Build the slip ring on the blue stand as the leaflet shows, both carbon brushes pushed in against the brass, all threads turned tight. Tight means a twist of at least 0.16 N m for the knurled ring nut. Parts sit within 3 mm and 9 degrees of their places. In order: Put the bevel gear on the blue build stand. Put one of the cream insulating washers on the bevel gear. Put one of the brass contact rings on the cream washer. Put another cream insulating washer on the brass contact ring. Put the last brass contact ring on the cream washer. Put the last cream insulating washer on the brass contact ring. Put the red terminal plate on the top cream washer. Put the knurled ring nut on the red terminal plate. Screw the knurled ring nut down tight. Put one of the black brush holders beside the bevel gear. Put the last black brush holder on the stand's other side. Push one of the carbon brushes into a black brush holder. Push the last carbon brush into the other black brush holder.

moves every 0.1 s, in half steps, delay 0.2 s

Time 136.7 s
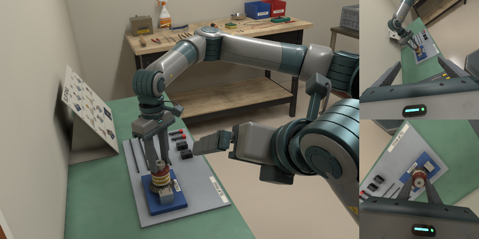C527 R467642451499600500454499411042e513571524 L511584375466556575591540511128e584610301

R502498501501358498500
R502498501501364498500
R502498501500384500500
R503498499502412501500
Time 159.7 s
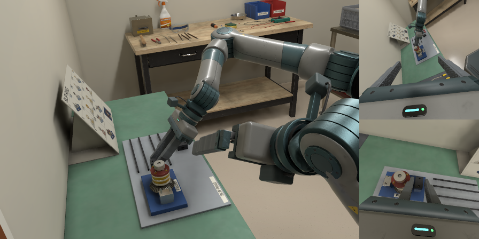C527 R462648464436574482472500596031e531580556 L511584375466557575591540511128e584610302

hold
R502482501
R504466502
R509448513
R517440530
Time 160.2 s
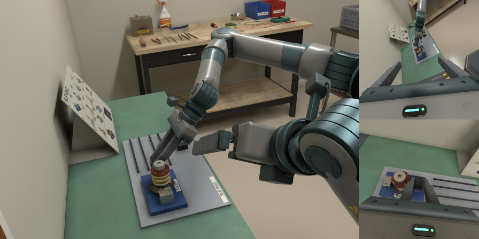C527 R461647464436574482472500596031e531579556 L511584375466557575591540511128e584610302

R528450559499502502500
R539468584499502502503
R546486600499502502503
R550492607
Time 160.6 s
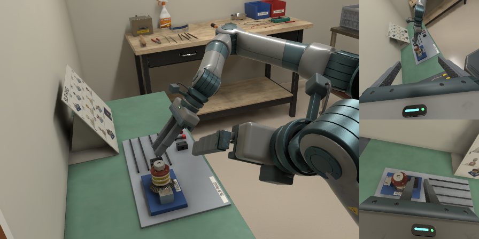C527 R464639470435574482472500596033e536579561 L511584375466556575591540511128e584610302

R551496609
R553500610501500503503
R553516610
R552534607
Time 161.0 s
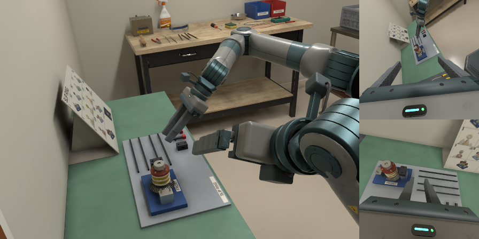C527 R473638490435573482473500596037e557587578 L511584376466556575591540511128e584610302

R548556601e619560552
R542570590e607558540
R531570567e582544529
R522560543
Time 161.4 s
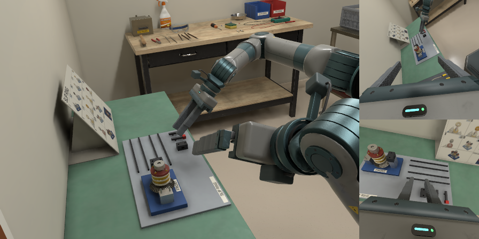C527 R481646507434573482473499596037e577597588 L511584375466556575591540511128e584610302

R512542521500500500500
R507524508
hold
hold
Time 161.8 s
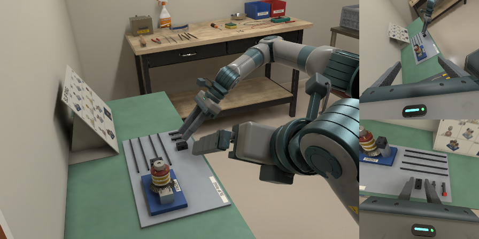C527 R483654513434573482473499596037e583600589 L511584375466557575591540511128e584610301

hold
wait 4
R499510497
R493524497
R489538495498502499500
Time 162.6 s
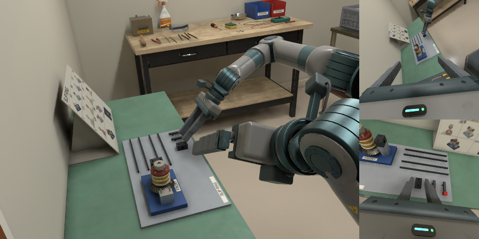C527 R484655513434573482473500596037e584601590 L511584375466557575591540511128e584610302

R485544493
R489538495
R493524497499500502500
R498510499
